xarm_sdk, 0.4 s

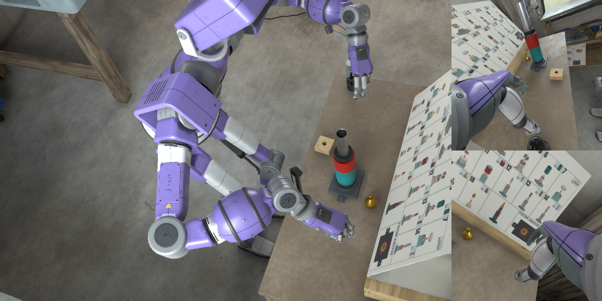R 471 -292 185, 0 0 -100, 100 0 0, 43, tips 15 7 124, 15 86 125, 7 44 75, -10 40 66. L 383 243 104, -15 -12 -98, -55 83 -2, 79, tips 15 0 125, 24 -94 125, 6 -94 125, -10 -40 65. Base. Camera 709 -817 1527, -38 42 -82, 91 35 -23
right.set_servo_cartesian([471.4, -292.3, 185.0, 179.8, -0.1, 90.1])
right.set_gripper_position(380)
right.move_thumb(15.1, 6.9, 123.9)
right.move_index(15.4, 85.9, 125.0)
right.move_middle(6.5, 43.7, 74.5)
right.move_ring(-9.7, 40.0, 65.7)
left.set_servo_cartesian([383.0, 242.9, 103.7, -178.7, -11.1, -146.7])
left.set_gripper_position(703)
left.move_thumb(15.3, 0.5, 124.5)
left.move_index(24.1, -94.0, 125.1)
left.move_middle(6.1, -93.9, 125.4)
left.move_ring(-10.4, -40.4, 65.5)
base.move(0.0, 0.0, 0.0)

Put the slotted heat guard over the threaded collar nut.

right.set_servo_cartesian([471.5, -292.3, 185.0, 179.8, 0.0, 90.1])
right.set_gripper_position(384)
right.move_thumb(14.3, 6.6, 123.9)
right.move_index(15.7, 86.2, 125.6)
right.move_middle(6.6, 43.7, 73.7)
right.move_ring(-9.9, 40.8, 65.0)
left.set_servo_cartesian([362.3, 302.9, 90.4, -178.8, -0.7, -149.6])
left.move_thumb(15.4, 0.4, 124.5)
left.move_middle(6.1, -94.4, 125.1)
left.move_ring(-10.4, -40.4, 65.6)
base.move(-0.1, 0.2, 0.0)
